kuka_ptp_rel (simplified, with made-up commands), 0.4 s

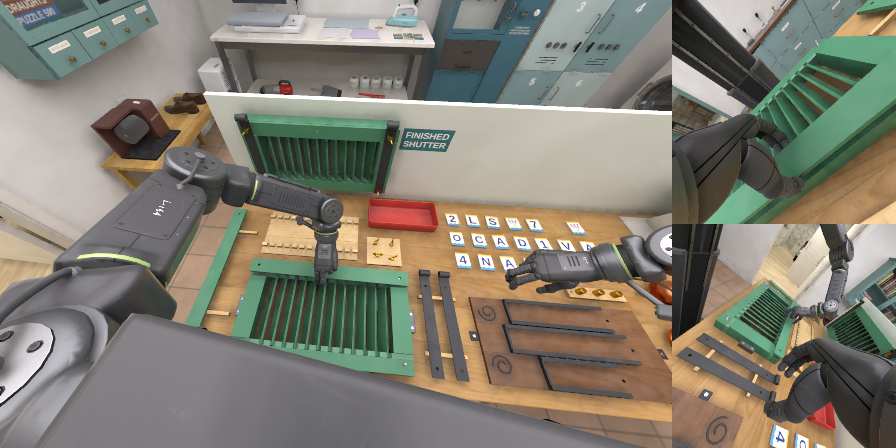R joints 102 89 -117 111 122 -64 -78, 369 -338 232, 0 0 -100, 4 100 0, 40, tips 13 13 104, 20 66 105, 5 66 105, -8 34 56, -18 33 50. L joints 77 26 -118 85 117 -70 -125, 378 112 63, 1 -3 -100, 99 14 0, 38, tips 12 -13 104, 20 -63 105, 5 -64 105, -9 -35 47, -18 -35 43. Torso joints 830. Base. Camera 124 14 689, 56 13 -82, 22 -98 0

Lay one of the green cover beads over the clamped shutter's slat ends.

R: GRIP(40.5)
L: PTP_REL {A1 -0.06, A2 0.08, A3 0.01, A4 0.17, A5 -0.12, A6 0.08, A7 0.11}
L: GRIP(23.2)
